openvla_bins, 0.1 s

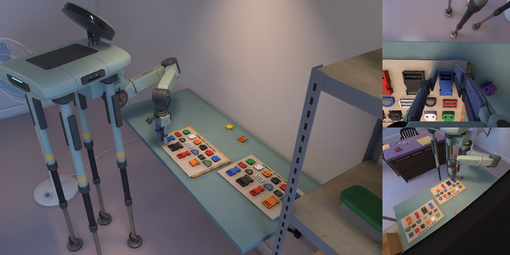R -146 52 1733, 0 83 55, -55 -46 70, 38. Base. Camera 1042, 0 -83 -55

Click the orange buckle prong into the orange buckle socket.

137 123 125 129 127 127 119 128 128 128
